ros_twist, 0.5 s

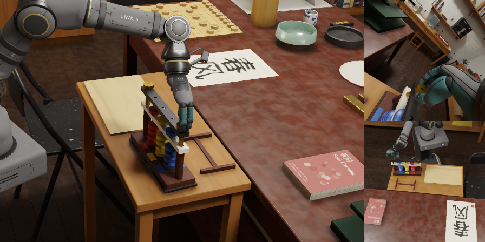R 378 -379 188, 0 0 -100, -53 -85 0, 20, tips 12 23 104, 20 55 105, 6 56 106. Base. Camera -472 -1236 944, 60 60 -53, 74 -67 6

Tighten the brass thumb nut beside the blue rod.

twist: {linear: {x: 0.001, y: -0.001, z: -0.001}, angular: {x: -0.01, y: 0.00, z: -0.40}}
gripper: {position: 0.006}
thumb: {thumb_x: -0.003, thumb_y: -0.029, thumb_z: 0.008}
index: {index_x: 0.003, index_y: 0.014, index_z: 0.003}
middle: {middle_x: 0.002, middle_y: 0.017, middle_z: 0.005}
cmd_vel: {linear: {x: 0.000, y: 0.000}, angular: {z: 0.000}}
